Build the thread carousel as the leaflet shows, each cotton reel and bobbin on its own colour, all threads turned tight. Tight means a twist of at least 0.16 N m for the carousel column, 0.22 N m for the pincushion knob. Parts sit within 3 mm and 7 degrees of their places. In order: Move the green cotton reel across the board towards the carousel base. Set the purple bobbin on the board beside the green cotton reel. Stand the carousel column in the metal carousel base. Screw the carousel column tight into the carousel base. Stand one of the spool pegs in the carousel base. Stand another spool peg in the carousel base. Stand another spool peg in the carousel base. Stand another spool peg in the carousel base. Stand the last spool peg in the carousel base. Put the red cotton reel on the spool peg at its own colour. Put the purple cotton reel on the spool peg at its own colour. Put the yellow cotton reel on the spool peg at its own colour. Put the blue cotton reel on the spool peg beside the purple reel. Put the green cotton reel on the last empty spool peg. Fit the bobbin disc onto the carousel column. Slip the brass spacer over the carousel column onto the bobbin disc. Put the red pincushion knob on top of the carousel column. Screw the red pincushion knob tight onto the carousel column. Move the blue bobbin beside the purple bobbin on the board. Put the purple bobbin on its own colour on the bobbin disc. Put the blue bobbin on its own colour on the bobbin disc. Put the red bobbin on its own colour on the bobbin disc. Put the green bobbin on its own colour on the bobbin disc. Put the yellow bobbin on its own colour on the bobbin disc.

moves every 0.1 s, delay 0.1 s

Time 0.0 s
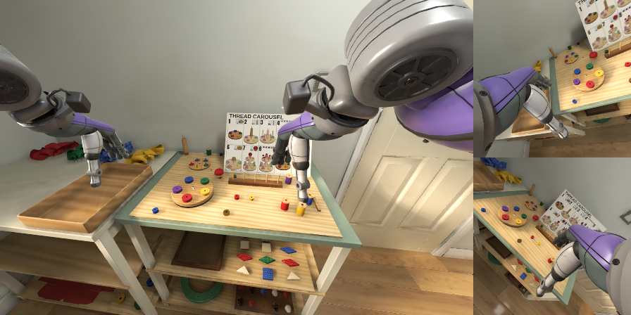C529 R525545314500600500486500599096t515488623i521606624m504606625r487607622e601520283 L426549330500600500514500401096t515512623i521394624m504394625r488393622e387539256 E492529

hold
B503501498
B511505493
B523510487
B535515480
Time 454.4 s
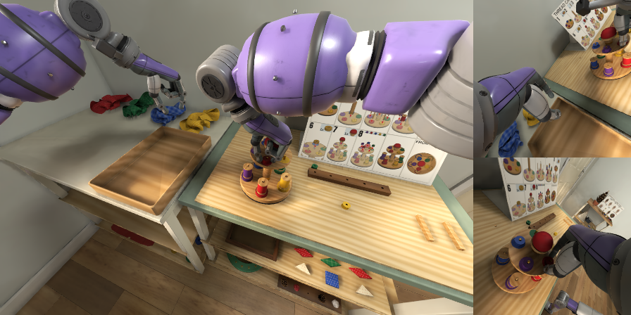C543 R520570323498600500600502491012t516527625i516563625m506545564r490542557e553511281 L454552358501600500423500436018t515476624i515430625m506457574r490460566e394534291 E520543

Rt499496500i499510500m500497504r500499505
Ri499509500m500498505r500499506
Ri498506500m500500506r500499505
R500498500i499504500m500501506
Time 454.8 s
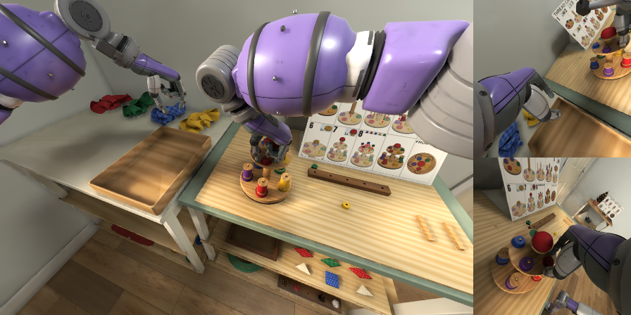C543 R520570323498600500600502491019t516523625i515572625m506542569r490541563e553511281 L454552358501600500423500436018t515476624i515430625m506457574r490460566e393534291 E520543

R500493500i499502500r500500502
R503484499i500498500
R508476497i501496500
R520472494i501496500e516477490
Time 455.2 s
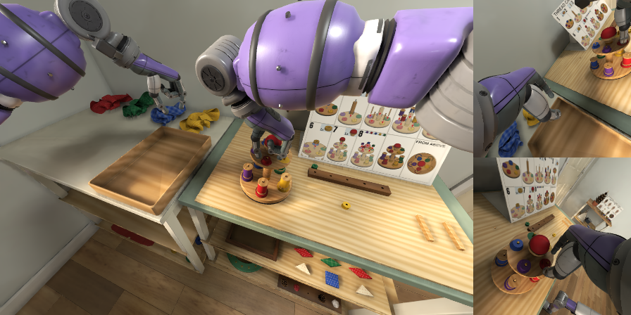C543 R521564323498600500600502491020t515523625i515573625m506543574r490541566e555508280 L454552358501600500423500436018t515476624i515430625m506457574r490460566e394534291 E520543

R535474492e525468483
R547479493e531465477
R555485498e534476478
R555494506
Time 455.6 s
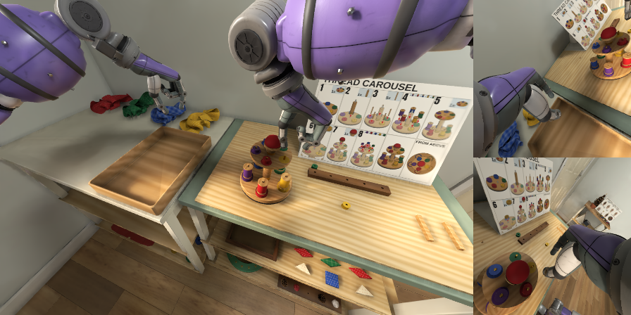C543 R536555320498600500600502491019t515523625i515571625m506543574r490541566e564497274 L454552358501600500423500436018t515476624i515430625m506457574r490460566e393534291 E520543

R555502516
R550510525500500499500
R545518532
R536527536
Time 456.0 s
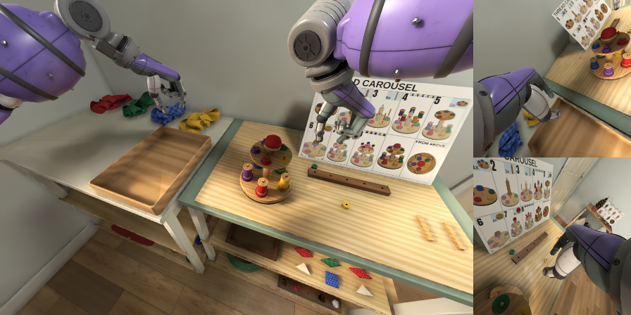C543 R558557328498600499600502491019t515523625i515571625m506543574r490541566e575498269 L454552358501600500423500436018t515476624i515430625m506457574r490460566e393534291 E520543

R527535537
R520542535
R514548531501500499500
R509551524
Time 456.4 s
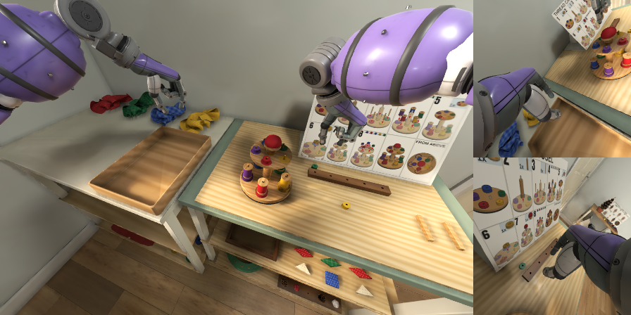C543 R570575344498600499600502491019t515523625i515571625m506543574r490541566e571513277 L454552358501600500423500436018t515476624i515430625m506457574r490460566e393534291 E520543

R504551517501500499500
R501547510
R499539505501500499500
R499527502
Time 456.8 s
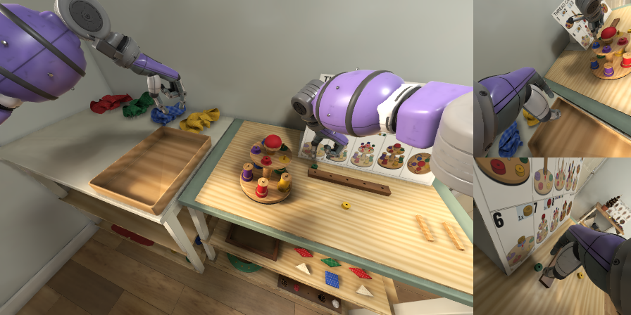C543 R572594349499600499600501491019t515523625i515571625m506543574r490541566e566527281 L454552358501600500423500436018t515476624i515430625m506457574r490460566e393534291 E520543

R499517501
R499509500
R499503500
R500501500
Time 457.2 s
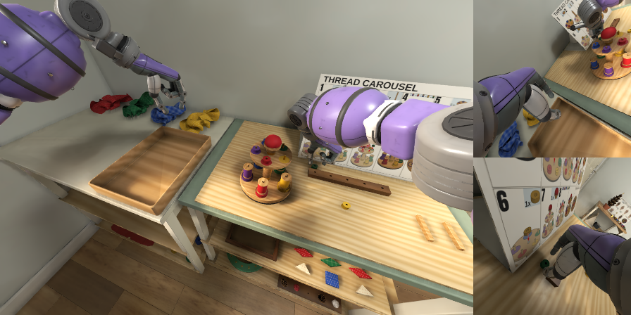C543 R572599349500600500600500491019t515523625i515571625m506543574r490541566e565530281 L454552358501600500423500436018t515476624i515430625m506457574r490460566e394534291 E520543

hold
hold
R499503500
R499507500
R500510500500499499500
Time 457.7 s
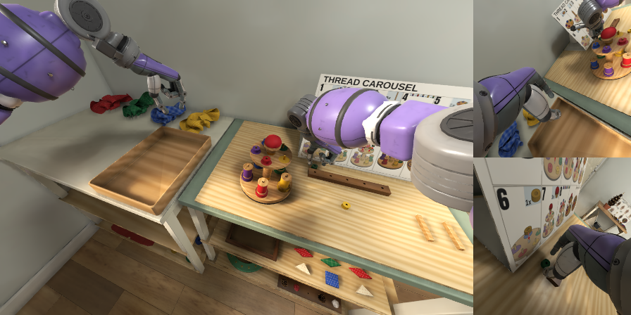C543 R572600349500600500600500491019t515523625i515571625m506543574r490541566e565531281 L454552358501600500423500436018t515476624i515430625m506457574r490460566e393534291 E520543

R500510500
R500507500
R500504500
hold
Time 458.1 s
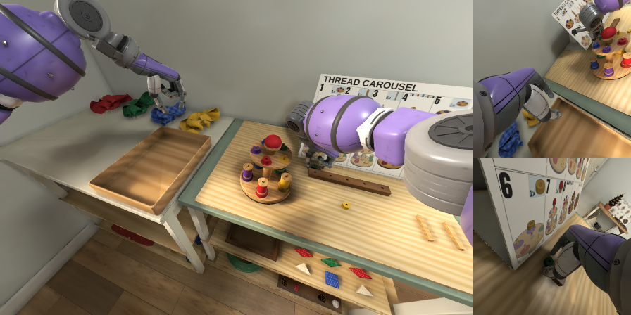C543 R572603349500600500600500492019t515523625i515571625m506543574r490541566e564532281 L454552358501600500423500436018t515476624i515430625m506457574r490460566e393534291 E520543

hold
Rt500504499i500498500
Rt500506499i500496500
Rt500505500
Rt500503500i500496500
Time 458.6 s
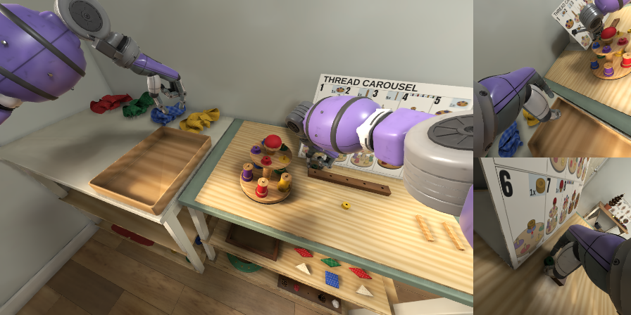C543 R572603349500600500600500492014t515527624i515569625m506543574r490541566e564532281 L454552358501600500423500436018t515476624i515430625m506457574r490460566e393534291 E520543

Rt500503500i500496500
Rt500504500i500496500
Ri500496500
Rt499503500i500496500
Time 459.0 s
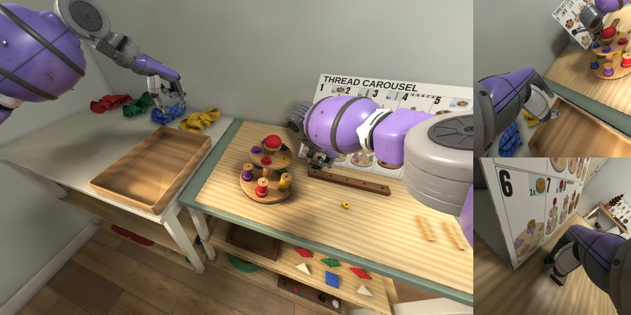C543 R572603349500600500600500492008t516531624i516564626m506543574r490541566e564532281 L454552358501600500423500436018t515476624i515430625m506457574r490460566e393534291 E520543

Rt500502499i500498499
Rt500506498i500494498m500500498r500500498
R500500500500499500500t501507498i501494498m500500497r500500497
R500497500500495500500m500500497
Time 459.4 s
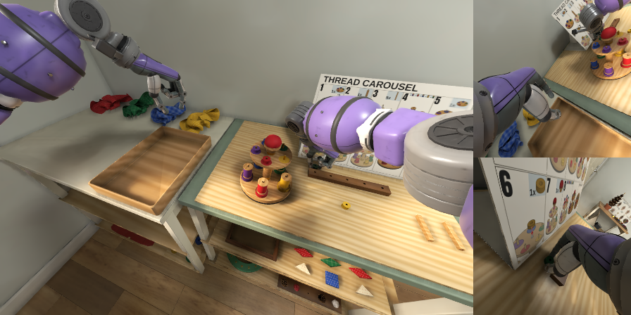C543 R571604349500600500600500492006t515532624i515563625m506544572r490541564e564532281 L454552358501600500423500436018t515476624i515430625m506457574r490460566e393534291 E520543

R500493501501490500500m500500497r500500497
R496487504500481500500m500500497r500500497
R489481509500473500500m500500497r500500497
R479475515500468500500
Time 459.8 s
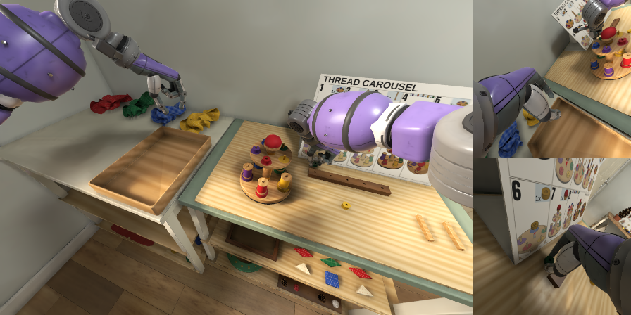C543 R569598351501600500598499518006t516532624i516563625m507544569r490541560e570526279 L454552358501600500423500436018t515476624i515430625m506457574r490460566e393534291 E520543

R471471519500467501500m500500497r500501498
R465467517500467501500
R462464512500468501500
R460461503500468500500m500501498r499501499
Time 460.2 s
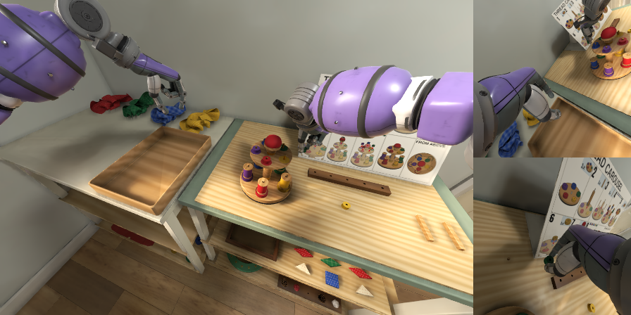C543 R558587357500600500582500557006t516532624i516563625m507544566r490542558e571519278 L454552358501600499423500436018t515476624i515430625m506457574r490460566e394534291 E520543

R461460494500468500500
R465460484500468501500
R470463476500468501500
R474467469499468501500
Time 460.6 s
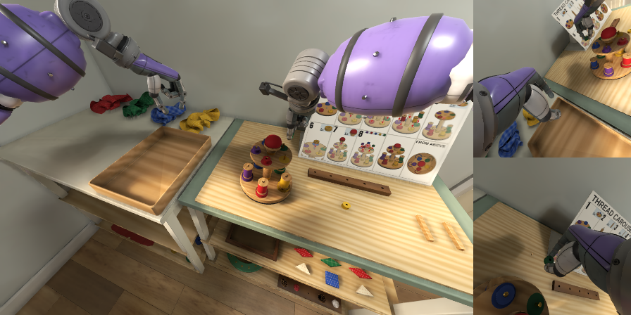C543 R541568352501600501542499591007t516532624i516563625m507545564r489542558e578506271 L454552358501600499423500436018t515476624i515430625m506457574r490460566e394534291 E520543

R479474466499468501500
R486486470499468501500
R492499477499470501500e525504483
R497507488499476501500e516506490
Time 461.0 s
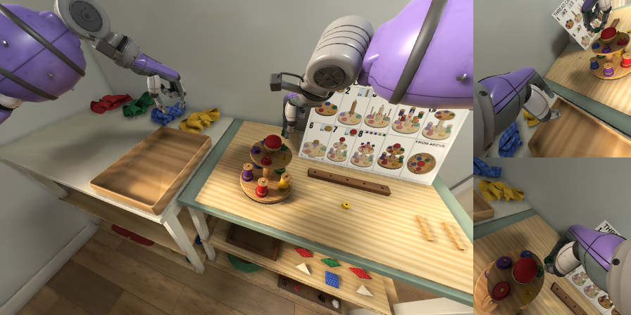C543 R534561341501600501503499600007t516532624i516563625m507545564r489542558e586502265 L454552358501600500423500436018t515476624i515430625m506457574r490460566e393534291 E520543

R500508496499485501500e510507495
R501506500499493501500e505507499 L500500500
hold
R500501500
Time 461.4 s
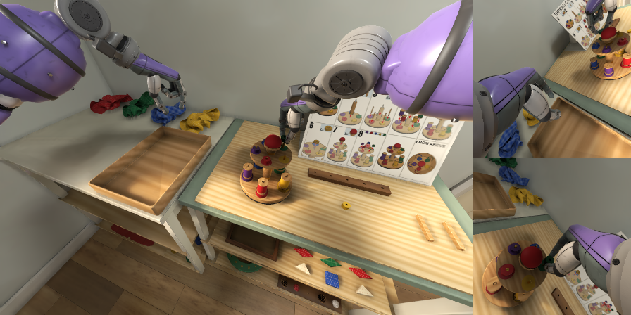C543 R534564339500600500483500598007t516532624i516563625m507545564r489542558e591505262 L454552358501600499423500436018t515476624i515430625m506457574r490460566e393534291 E520543

hold
hold
R501501498501500500500
R501501497
R501503498
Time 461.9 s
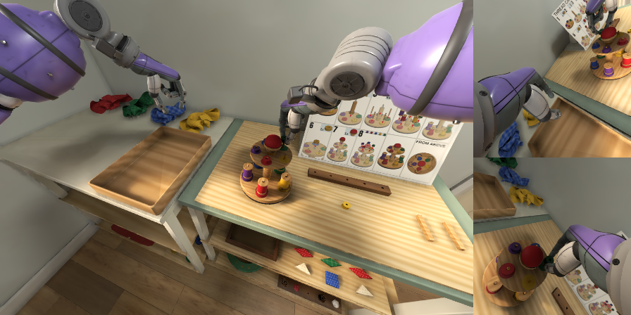C543 R534564338500600501483499598007t516532624i516563625m507545564r489542558e592505261 L454552358501600500423500436018t515476624i515430625m506457574r490460566e393534291 E520543

R500504500
R500504500500500499500
hold
R500500500
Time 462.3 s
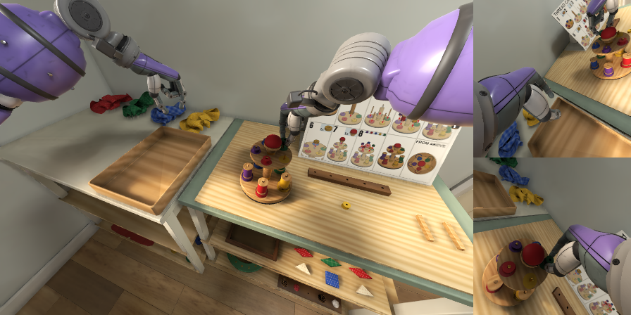C543 R534565338500600501483499599007t516532624i516563625m507545564r489542558e592506261 L454552358501600500423500436018t515476624i515430625m506457574r490460566e393534291 E520543

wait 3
R500501500501500501500
R500502500
R501504500
R500505500
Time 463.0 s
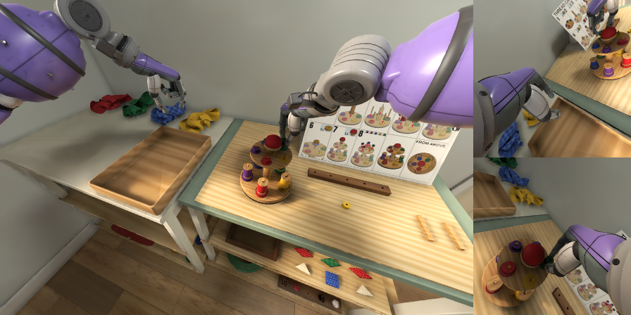C543 R534566338500600502483498598007t516532624i516563625m507545564r489542558e592506261 L454552358501600500423500436018t515476624i515430625m506457574r490460566e393534291 E520543

R500505500
R500506500
R500508500
R500507500
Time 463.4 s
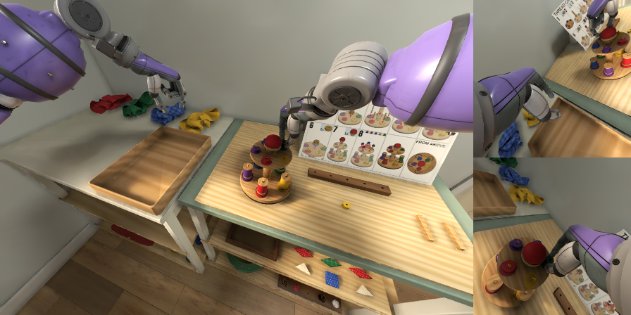C543 R534568338500600502483498599007t516532624i516563625m507545564r489542558e592507262 L454552358501600500423500436018t515476624i515430625m506457574r490460566e394534291 E520543

R500504500
hold
hold
Rt500504499i500495499
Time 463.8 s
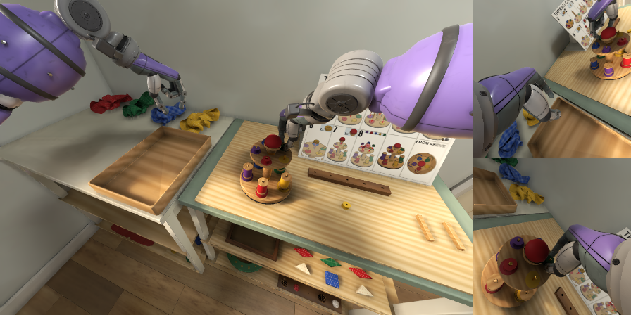C543 R534570338500600502483498598007t516532624i516563625m507545564r489542558e592508262 L454552358501600500423500436018t515476624i515430625m506457574r490460566e393534291 E520543

Rt500501500i500498500
Rt500499500i500501500
Rt500499500
Rt500498500i500502500
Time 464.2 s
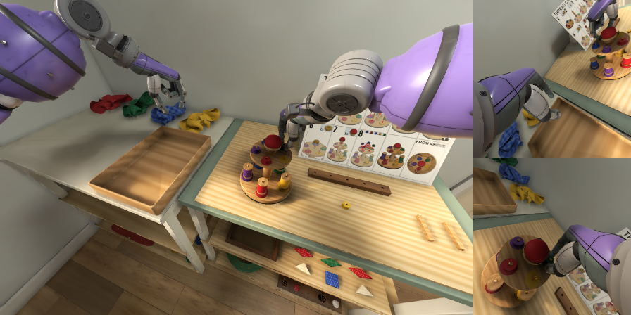C543 R534569338500600502483498599009t515531624i515565625m507545564r489542558e592508262 L454552358501600500423500436018t515476624i515430625m506457574r490460566e393534291 E520543

Rt500497500i500502500
Rt500493500i500505500m500500502r500499501
Rt500492500i500504500m500498504r500498504
Rt500493500m500499507r500499505
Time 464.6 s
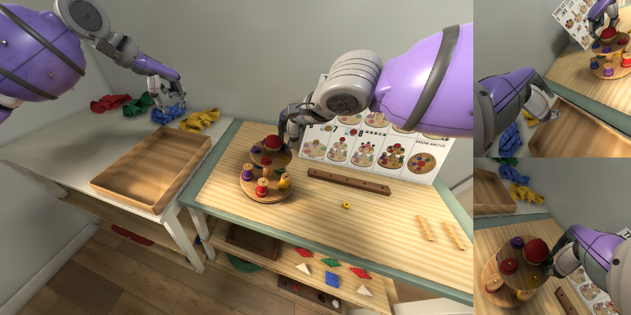C543 R534570338500600502483498599017t515525624i515569625m507544566r489541559e592508262 L454552358501600500423500436018t515476624i515430625m506457574r490460566e393534291 E520543

Rt500495500m500500506r501499506
R500499500t500499500m500500505
R500495500500501500500t500501500r500500503
R500488500500503500500t500502500
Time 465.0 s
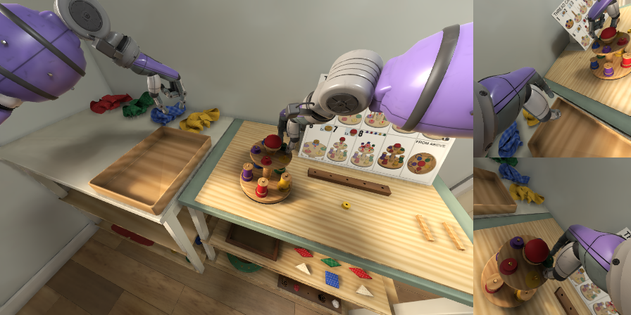C543 R534569338500600502483498599020t515522624i515570625m507543573r490540565e592508262 L454552358501600500423500436018t515476624i515430625m506457574r490460566e393534291 E520543

R504479498499505500500m500500501
R510472494499507500500
R524470486500508500500
R537474478500508500500
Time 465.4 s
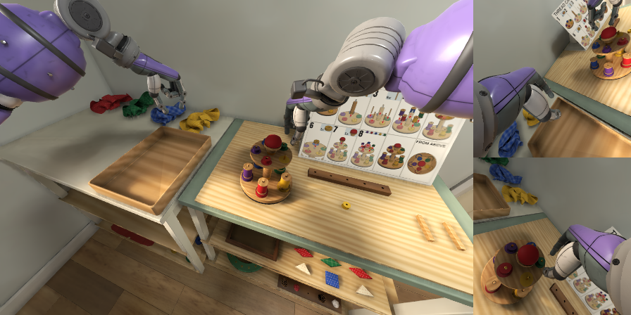C543 R539558335500600501492499600018t515523624i515570625m507543574r490541566e595503257 L455552358501600499423500436018t515476624i515430625m506457574r490460566e394534291 E520543

R548483472500508500500e529493461
R551495470499508500500e530499458
R550508470499508500500
R549518471499508500500e529524462
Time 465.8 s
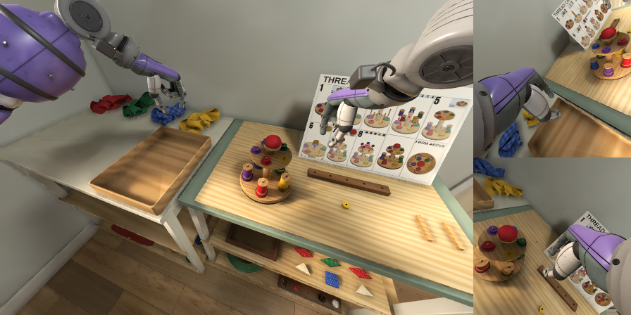C543 R559556323500600501504499600018t515523624i515570625m507543574r490541566e607503240 L455552358501600499423500436018t515476624i515430625m506457574r490460566e393534291 E520543

R544529474499508500500e525531467
R540539477499509499500e520528470
R530547482499508499500e513523479
R522553486499508500500
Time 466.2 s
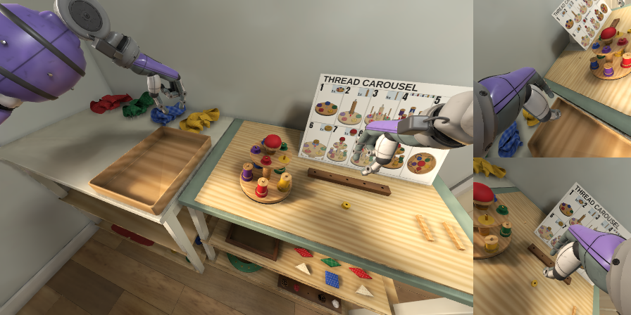C543 R576571313500600501516499599018t515523624i515570625m507543574r490541566e616514227 L454552358501600500423500436018t515476624i515430625m506457574r490460566e393534291 E520543

R515554491499508500500
R509553495500509500500
R504544498500508500500
R501535499500508500500
